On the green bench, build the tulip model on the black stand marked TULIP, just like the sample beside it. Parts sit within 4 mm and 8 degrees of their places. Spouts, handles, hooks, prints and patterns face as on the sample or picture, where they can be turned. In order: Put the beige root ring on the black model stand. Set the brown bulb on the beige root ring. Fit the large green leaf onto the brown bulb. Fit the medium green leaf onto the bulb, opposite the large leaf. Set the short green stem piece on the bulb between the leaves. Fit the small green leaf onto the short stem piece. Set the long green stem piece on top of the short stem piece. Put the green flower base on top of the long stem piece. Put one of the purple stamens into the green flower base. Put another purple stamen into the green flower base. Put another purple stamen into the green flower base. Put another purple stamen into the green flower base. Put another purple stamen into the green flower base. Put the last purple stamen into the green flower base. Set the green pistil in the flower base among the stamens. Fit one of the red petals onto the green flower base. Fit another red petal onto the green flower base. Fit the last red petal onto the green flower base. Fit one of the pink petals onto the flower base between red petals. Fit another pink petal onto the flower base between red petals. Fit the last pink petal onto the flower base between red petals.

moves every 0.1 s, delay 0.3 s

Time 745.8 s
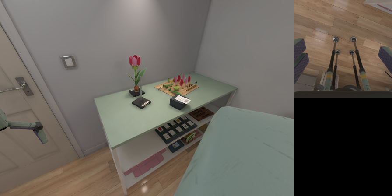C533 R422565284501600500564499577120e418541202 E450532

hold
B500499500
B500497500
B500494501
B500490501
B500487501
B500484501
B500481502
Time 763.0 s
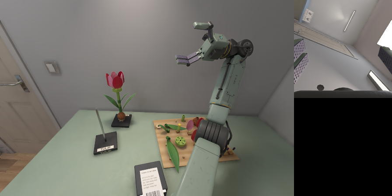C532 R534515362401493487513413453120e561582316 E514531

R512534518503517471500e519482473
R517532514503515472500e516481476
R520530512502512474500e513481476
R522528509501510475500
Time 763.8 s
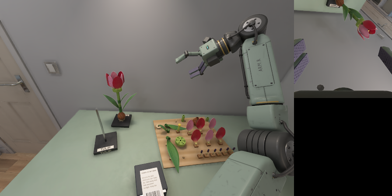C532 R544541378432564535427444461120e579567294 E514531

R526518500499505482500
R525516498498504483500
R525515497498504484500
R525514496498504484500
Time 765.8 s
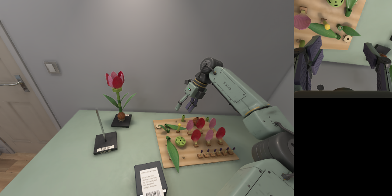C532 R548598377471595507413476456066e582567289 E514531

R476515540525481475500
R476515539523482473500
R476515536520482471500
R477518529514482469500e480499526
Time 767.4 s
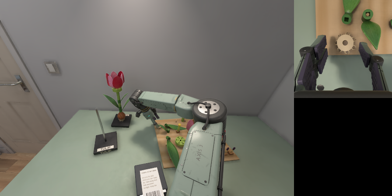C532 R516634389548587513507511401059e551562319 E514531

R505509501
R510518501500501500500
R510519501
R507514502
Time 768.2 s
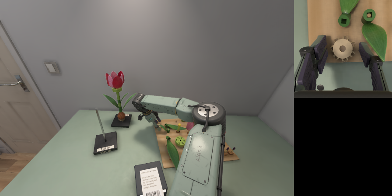C532 R520641389548587512506510401059e552566319 E514531

hold
R500500500
hold
hold
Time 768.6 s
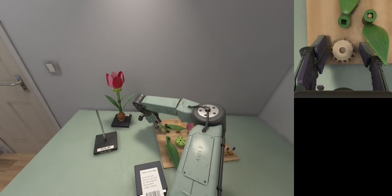C532 R521642389548587512506510401058e553566319 E514531

hold
hold
hold
hold
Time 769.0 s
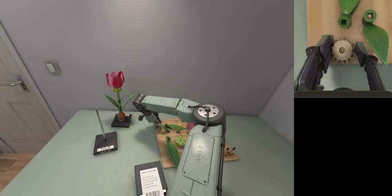C532 R521642389548587512506510401046e553566319 E514531

hold
R490491499499498500500
R480480498498495501500
R473471494493484505500
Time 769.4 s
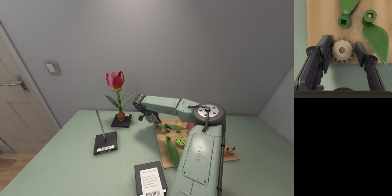C532 R521642389548587512506510401045e553566319 E514531

R470467490488473508500
R468462487487466509500
R466460486488464510500
R465457486490463510500
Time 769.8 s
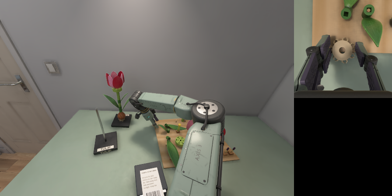C532 R514635388544589513517506402045e551562319 E514531

R463453485492462509500
R462450484494462508500
R460448484496461509500
R460447485498461509500
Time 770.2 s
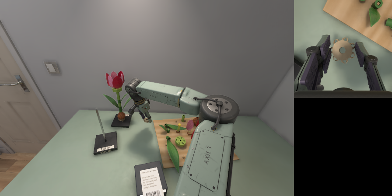C532 R499617382524596515564496423045e554556315 E514531

R460447484500461508500
R459449484502461508500
R458453484504462508500
R457462484507462508500
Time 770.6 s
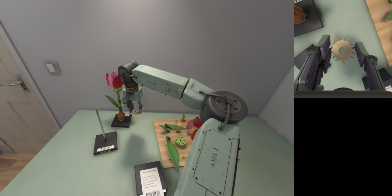C532 R482595376502598517596503471045e553552313 E514531

R456472483509462508500
R454483482511462508500
R455495482513465508500
R457505483513468507500
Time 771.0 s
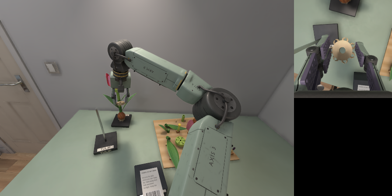C532 R462574368478596519593514535045e548552317 E514531

R463511486512473506500
R478508491508484504500
R493503497
R500500500500499501500
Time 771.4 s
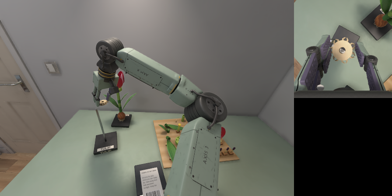C532 R446572361461590520567513573045e546558321 E514531

hold
hold
R501505499499501499500
R501510499
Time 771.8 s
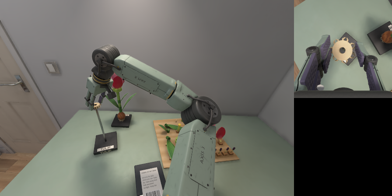C532 R440574359454587520555509583045e545562323 E514531

R501512500500500499500
R501512501
R500520500
R500533501
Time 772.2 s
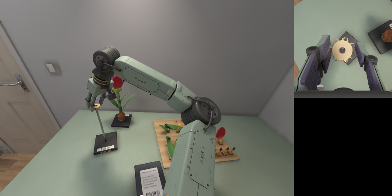C532 R440576359455587520556510583045e545563323 E514531

R498542501
R499501502499500499500
R498503503499500500500
hold
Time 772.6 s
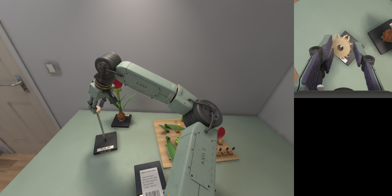C531 R440579359454586522556509582039e547565323 E514531

hold
hold
hold
hold
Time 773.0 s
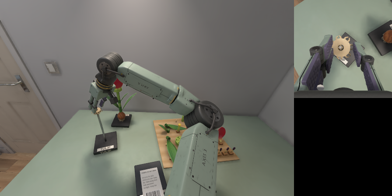C532 R441580359453585522556510582037e548566322 E514531

hold
R505484501500501499500
R512473503499503499500
R532486507498509497500
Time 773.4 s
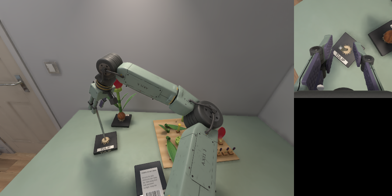C532 R440580359453585522556510582037e548566322 E514531

R551509513496514496500
R562520517495517496500
R565522517496518496500
R564520516497518495500
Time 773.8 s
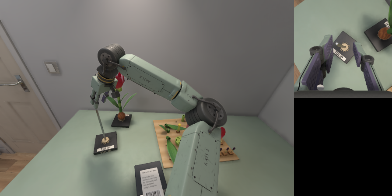C532 R447573361456587523561510578037e550562320 E514531

R565521516497519495500
R563521516497518496500
R566521517498519496500
R564520517499519496500
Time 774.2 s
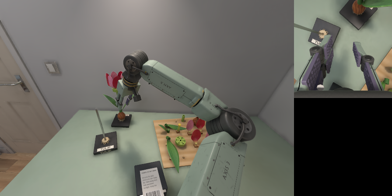C532 R474582368468591528580510559037e565565310 E514531

R563520516500518496500
R563520516500518496500
R564520516501519496500
R564520517502519497500
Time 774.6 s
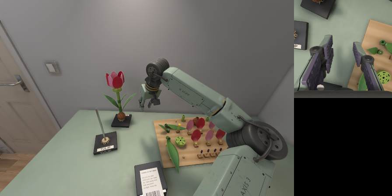C532 R505592376483593533595506532037e577569297 E514531

R564520517503519497500
R564520516503519497500
R564520516503519497500e509512486
R563520516504518498500
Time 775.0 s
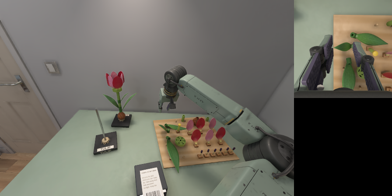C532 R529600382495593536600502508037e582571290 E514531

R564520518505518498500
R565520518506519498500
R562519516507518498500
R555517514507515498500
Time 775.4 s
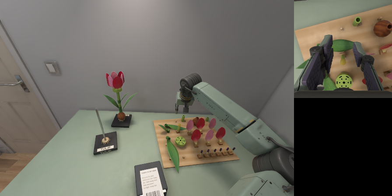C532 R557608389508591540598499481037e586576284 E514531

R543513512505512498500
R524507508503507499500
hold
hold
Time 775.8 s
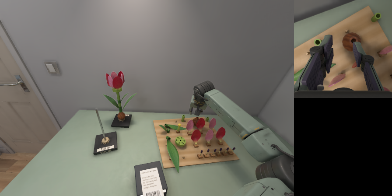C532 R583617395521588543590500457037e588580281 E514531

hold
hold
hold
hold
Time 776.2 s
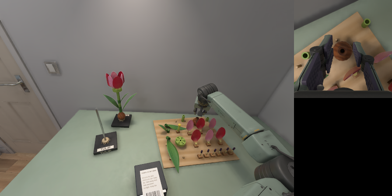C532 R589619397524586544587500451037e588581282 E514531

R499500501
hold
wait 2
R500513498e502511497
R499525496
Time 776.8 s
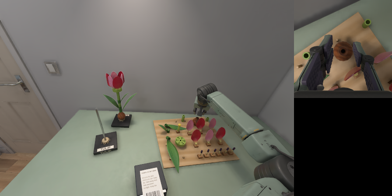C532 R589619397524586544587500451037e587581282 E514531

R499526497
R499519499
R500510500
hold
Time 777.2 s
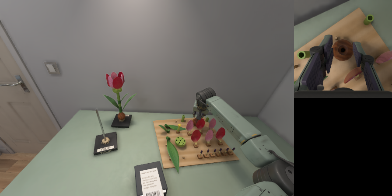C532 R588627396524586544587500451037e588586280 E514531

hold
R500500499500500500479
hold
hold
hold
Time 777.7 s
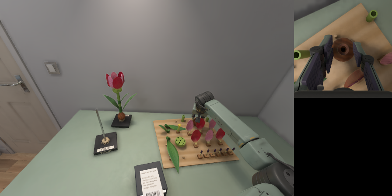C532 R589630396524586544587500451037e588588280 E514531

hold
hold
hold
hold
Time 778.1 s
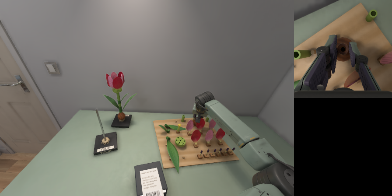C532 R589630396524586544587500451021e588588280 E514531

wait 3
R501500500
hold
R501500500
hold
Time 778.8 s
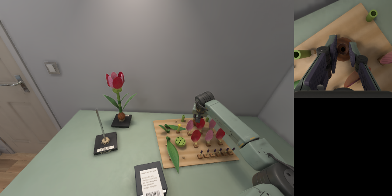C532 R589630396524586544587500451021e588588280 E514531

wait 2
R500486500
R499471499
R491457497500499500500
R481451495499497500500
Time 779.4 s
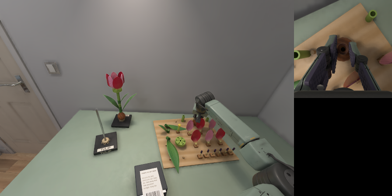C532 R589630396524586544587500451021e588588280 E514531

R464454491499493500500e497477503
R448461487498491501500e497483502
R440468485498490501500
R439472485498489500500
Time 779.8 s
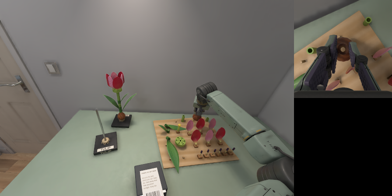C532 R584611394523587545589500454021e588577281 E514531

R437475484499488500500
R436474484499488501500
R437474484499489501500
R437475484499489500500e488485516
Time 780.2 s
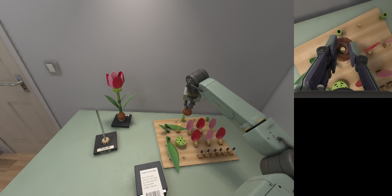C532 R562598389517588545594499466021e586571282 E514531

R438475484499489500500e485486520
R436474484499489501500
R437474484500489501500
R436474484500488500500
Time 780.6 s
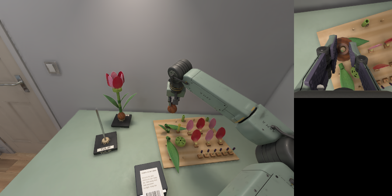C532 R535587382509588547598499482021e582564286 E514531

R438475485500489500500
R438475485501489501500
R437477484501489501500
R436479483501490500500
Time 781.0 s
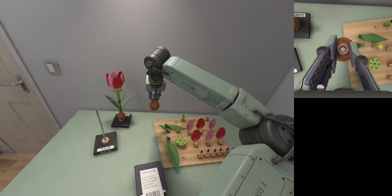C532 R504575374500588547600499501021e571553298 E514531

R435483483501491500500
R435486484501492501500e459492528
R433490484502493501500e453498532
R435494484501494500500e452494525
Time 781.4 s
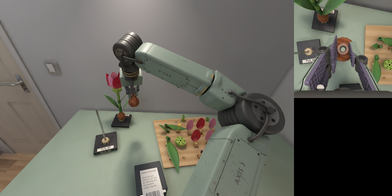C532 R480566368494588548599499515021e560546304 E514531

R442496485501496500500e456489516
R455498488501497501500e464496513
R476500494e480503509
R493501498
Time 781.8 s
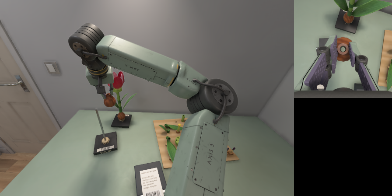C532 R452562361489587548597499525021e541542316 E514531

R500500500
hold
R500501500
R500506501499500500500
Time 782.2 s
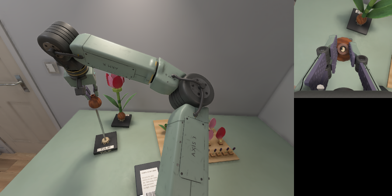C532 R440561357487587548596499527021e531541319 E514531

R501511502
R500513502499500500500
R500513501
R500522500
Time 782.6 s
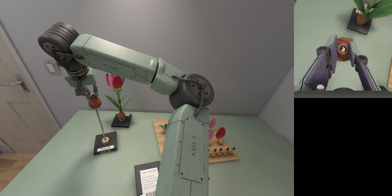C532 R440562357487587548596500527021e532542320 E514531

R500538501
R500556503
R498503506500500500500
hold
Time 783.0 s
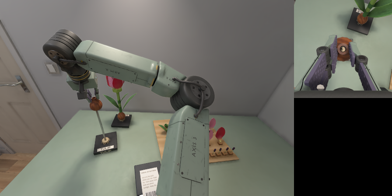C531 R440565358486585550596501527021e533544321 E514531

R498503505
hold
hold
R500503501
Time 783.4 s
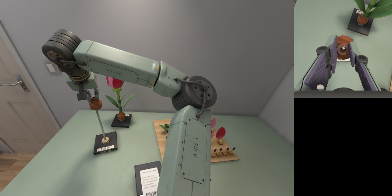C532 R440564357485585550596501527021e534543319 E514531

R500502501
R500501501
R500500501499500499500
R497497503493500498500
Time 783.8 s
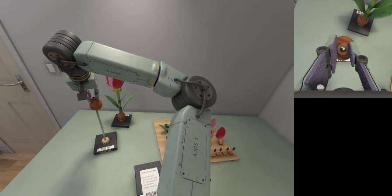C532 R440565358485585550596501527021e534543320 E514531

R495493505488500497500
R495494504490500498500
R498498501497500499500
hold
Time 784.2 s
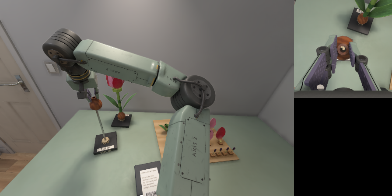C532 R439564359487589544596501527021e529542321 E514531

hold
hold
hold
R501504499
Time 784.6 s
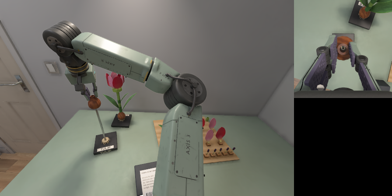C532 R438563359488591539596501527021e527542321 E514531

R501509499
R501511499
R500512500
R500518500
R500526500
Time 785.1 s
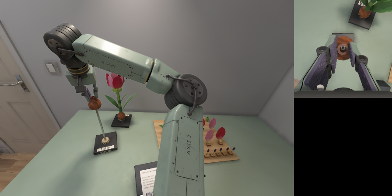C532 R438565359488591539596501527021e529543321 E514531

R500531500
R500532500502500501500
R501535500504500501500e510519505
R500536500504500502500
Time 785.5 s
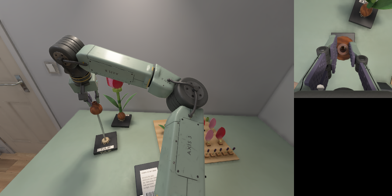C532 R438573359488591539596501527021e530546322 E514531

R500536500505500502500
R501536500505500501500
R501538500504500501500
R501539500
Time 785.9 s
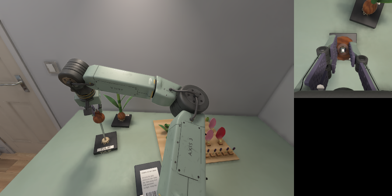C532 R438587358487589543596501527021e534553324 E514531

R501540500501500500500
R500540500
R501538500
R501534500e501518504
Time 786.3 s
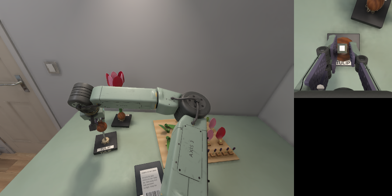C532 R439605358485586548596502527021e538561326 E514531

R501524500e501515503
R500514500
R500506500
hold
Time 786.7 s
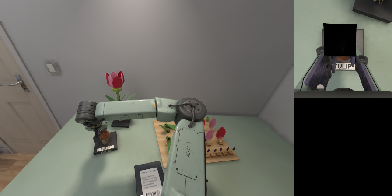C532 R439621358485586548596501527021e538568327 E514531

hold
R501503500500500500512
hold
hold
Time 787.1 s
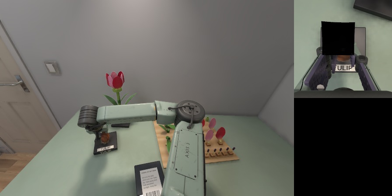C532 R438623358485586548596501527021e538569328 E514531

hold
hold
hold
hold
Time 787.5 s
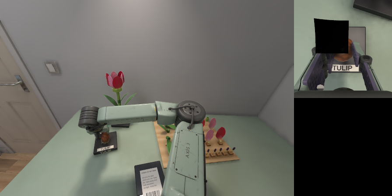C532 R439623358485586548596502527033e539569327 E514531

hold
hold
hold
R500499500
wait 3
R502485492
